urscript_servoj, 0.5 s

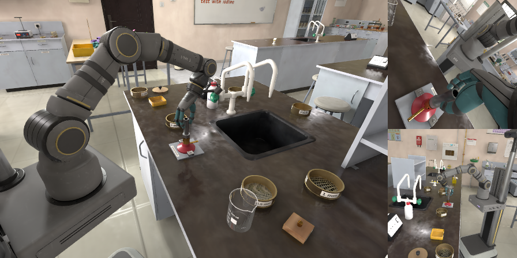R joints -6 44 -21 72 11 103 173, 448 -59 123, 0 0 -100, -99 14 0, 28, tips 13 19 104, 20 60 105, 6 59 105. Torso joints 569. Camera -61 -490 503, 68 52 -52, 62 -78 2
servoj([-0.1050, 0.7761, -0.3663, 1.2560, 0.1981, 1.8000, 3.0182])
rq_move(166)
set_thumb([0.013, 0.019, 0.104])
set_index([0.020, 0.060, 0.105])
set_middle([0.006, 0.059, 0.105])
set_torso([0.569])

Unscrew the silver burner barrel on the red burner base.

servoj([-0.1791, 0.7262, -0.3378, 1.3315, -0.0045, 1.7223, 2.7589])
rq_move(211)
set_thumb([0.013, 0.027, 0.104])
set_index([0.020, 0.050, 0.105])
set_middle([0.005, 0.051, 0.105])
